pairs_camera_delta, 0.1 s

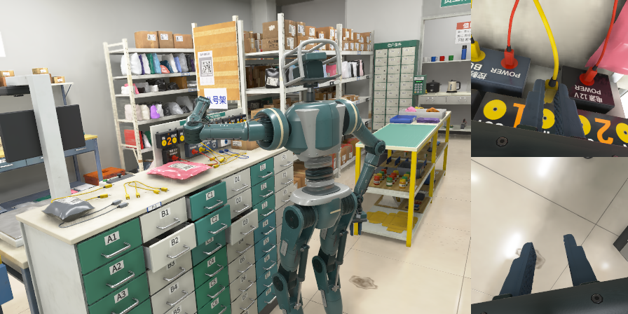R 680 430 1972, 7 97 24, -100 8 -4, 34. L -226 -97 1831, -31 82 48, -60 23 -77, 13. Base. Camera 1515, -6 -97 -24

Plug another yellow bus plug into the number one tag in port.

R: position x=+0 y=+0 z=+0 | L: position x=-6 y=+1 z=+4 rotation rx=-0.1 ry=-0.1 rz=+0.2 grip=-13
